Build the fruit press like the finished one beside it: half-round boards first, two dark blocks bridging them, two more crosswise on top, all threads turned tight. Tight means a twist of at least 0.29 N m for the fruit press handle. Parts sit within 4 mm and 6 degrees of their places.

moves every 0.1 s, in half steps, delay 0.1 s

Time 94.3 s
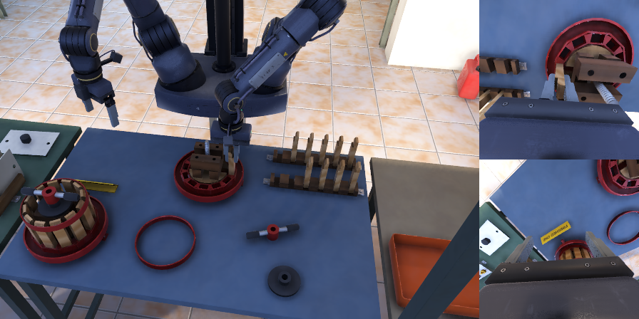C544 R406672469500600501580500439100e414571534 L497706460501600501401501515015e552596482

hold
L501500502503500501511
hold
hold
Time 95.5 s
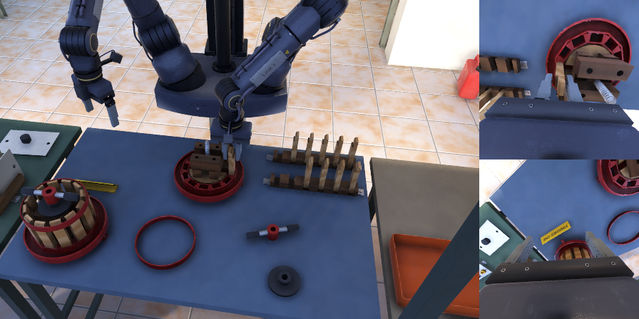C544 R406672469500600501580500439100e414571534 L498701460501600501401500515026e554593485

L513428508498476501500
L525456512500458500500
L535482517500440500500
L541496518500428500500
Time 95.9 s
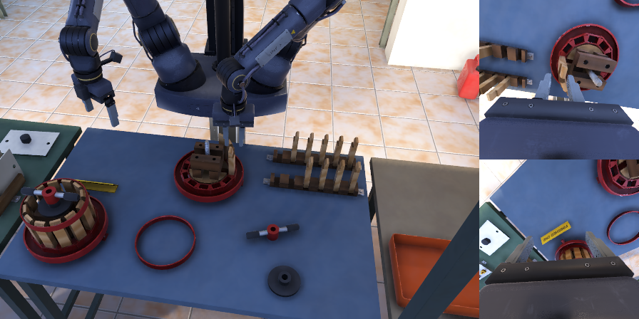C544 R406672469500600501580500439100e414571534 L502689462501600501401501488030e558586494

L543504522500422500500
L545504521500420500500
L543504522500422500500
L543504522500424500500
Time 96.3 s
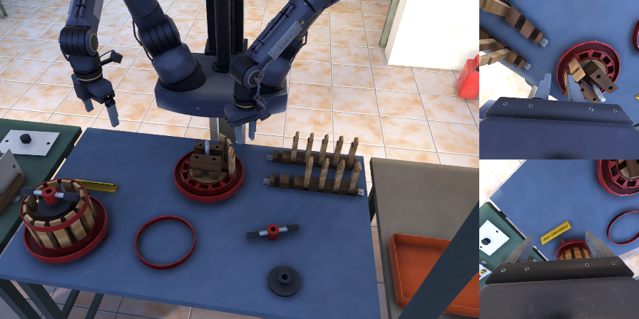C544 R406672469500600501580500439100e414571534 L510690466500600501418500443030e560582502

L544506523500422500500
L546506522500420500500
L545504521500422500500
L544504519500424500500
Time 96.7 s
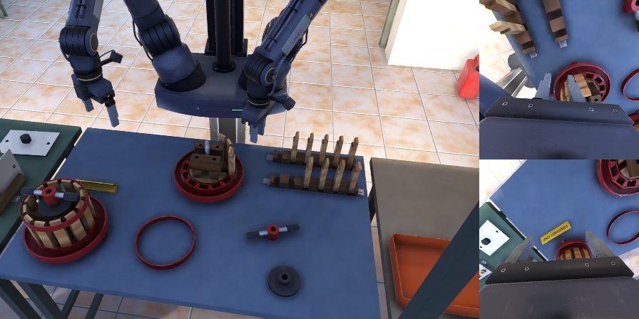C544 R406672469500600501580500439100e414571534 L518691470499600501460500408030e561578509

L543504522500422500500
L543504522499422498500
L545504521499420498500
L545504521500422500500
